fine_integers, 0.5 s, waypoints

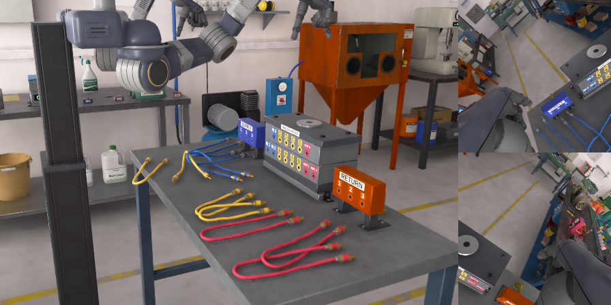R 579 -191 1371, 0 0 -100, 100 0 0, 72, tips 15 -12 123, 15 106 124, 6 43 74, -10 40 66, -21 39 60. L 394 301 1358, 0 0 -100, -100 0 0, 72, tips 15 12 123, 15 -106 124, 6 -44 74, -10 -40 66, -21 -39 60. Base. Camera -166 -1304 1445, 38 87 -31, 92 -40 0
57922,-19059,137138,-22209,-22204,67,7176,1511,-1230,12299,1539,10552,12378,618,4341,7443,-974,3995,6631,-2147,3910,5971,39389,30052,135758,22191,-22202,-21,7185,1513,1230,12299,1539,-10555,12376,615,-4355,7410,-974,-3996,6616,-2147,-3912,5970,0,0,0

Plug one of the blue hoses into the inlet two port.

57795,-19019,137202,-22219,-22225,29,7170,1492,-1200,12307,1562,10563,12422,620,4340,7432,-979,3997,6612,-2130,3912,5967,40596,27527,129827,22548,-21073,845,4736,1523,-541,12475,1542,-8724,12556,617,-4354,7399,-977,-4001,6597,-2131,-3912,5966,0,0,0
